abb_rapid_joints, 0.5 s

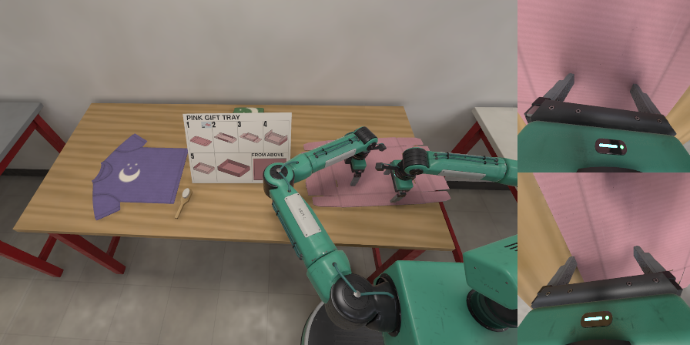R joints 90 23 -89 107 80 -90 -9, 542 -21 846, 16 0 -99, 99 5 16, 110. L joints 87 29 -90 90 87 -89 -28, 631 113 815, 0 0 -100, -100 -3 0, 109. Torso joints 491. Base. Camera -63 437 1777, 58 6 -81, 5 -100 -4
T_ROB_R: MoveAbsJ [89.5,22.9,-89.3,106.6,80.5,-89.5,-9.1], vmax, fine, tool0;
T_ROB_R: g_MoveTo 110.0;
T_ROB_L: MoveAbsJ [87.0,28.9,-89.6,89.5,87.2,-88.8,-27.6], vmax, fine, tool0;
T_ROB_L: g_MoveTo 108.9;
Set_torso [491.5];
Set_base [0.0,0.0,0.0];

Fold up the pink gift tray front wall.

T_ROB_R: MoveAbsJ [89.0,23.1,-89.2,107.2,81.5,-89.9,-8.7], vmax, fine, tool0;
T_ROB_L: MoveAbsJ [85.9,28.9,-90.4,89.7,86.3,-87.7,-28.1], vmax, fine, tool0;
T_ROB_L: g_MoveTo 110.0;
Set_torso [490.4];
Set_base [-0.1,-0.1,0.0];
